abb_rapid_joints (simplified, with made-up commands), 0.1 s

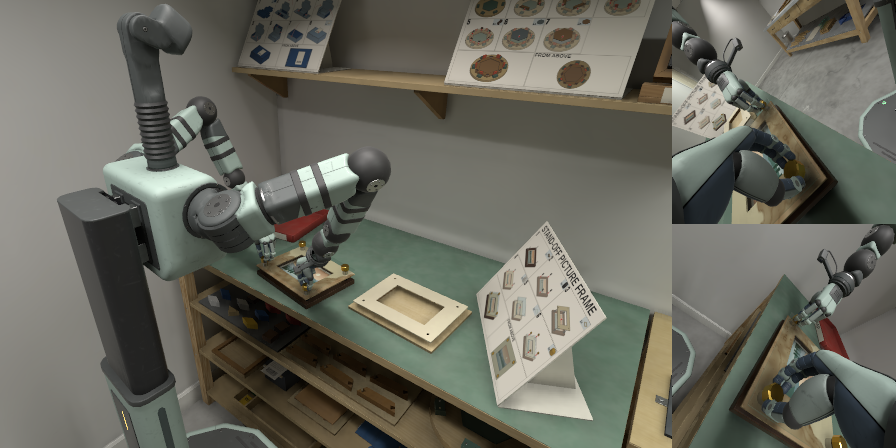R joints 119 38 17 130 -4 7 -99, 350 -129 930, 1 0 -100, 28 96 0, 19, tips 14 22 104, 20 54 105, 4 53 104, -8 36 48. L joints 120 17 13 119 -17 -8 -98, 366 86 930, 0 1 -100, 5 100 1, 19, tips 13 -23 104, 20 -54 105, 5 -55 105, -8 -36 47. Torso joints 826. Base. Camera -343 -886 1617, 66 61 -43, 68 -74 -1
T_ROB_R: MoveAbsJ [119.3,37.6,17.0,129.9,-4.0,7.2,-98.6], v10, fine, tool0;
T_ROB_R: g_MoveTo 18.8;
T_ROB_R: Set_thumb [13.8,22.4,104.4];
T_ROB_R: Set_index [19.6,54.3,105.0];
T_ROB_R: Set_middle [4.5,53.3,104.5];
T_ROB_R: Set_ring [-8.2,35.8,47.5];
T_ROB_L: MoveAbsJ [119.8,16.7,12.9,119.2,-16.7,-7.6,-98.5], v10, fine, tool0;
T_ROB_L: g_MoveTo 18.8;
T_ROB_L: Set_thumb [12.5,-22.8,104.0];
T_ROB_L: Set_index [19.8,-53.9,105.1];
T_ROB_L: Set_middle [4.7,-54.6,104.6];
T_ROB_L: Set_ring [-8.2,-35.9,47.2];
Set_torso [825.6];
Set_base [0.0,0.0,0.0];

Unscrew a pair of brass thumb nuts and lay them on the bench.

T_ROB_R: MoveAbsJ [119.1,31.6,17.9,121.2,-2.9,-14.1,-113.9], v400, fine, tool0;
T_ROB_R: g_MoveTo 4.2;
T_ROB_R: Set_thumb [14.6,40.2,99.1];
T_ROB_R: Set_index [18.6,46.4,102.8];
T_ROB_R: Set_middle [5.3,46.3,102.3];
T_ROB_R: Set_ring [-8.2,35.5,47.7];
T_ROB_L: MoveAbsJ [119.7,19.8,14.2,127.8,-14.2,14.7,-82.5], v400, fine, tool0;
T_ROB_L: g_MoveTo 3.9;
T_ROB_L: Set_thumb [15.5,-39.7,99.0];
T_ROB_L: Set_index [18.7,-45.6,102.9];
T_ROB_L: Set_middle [4.5,-47.0,101.8];
T_ROB_L: Set_ring [-8.2,-35.9,47.1];
Set_base [0.0,-0.1,0.0];
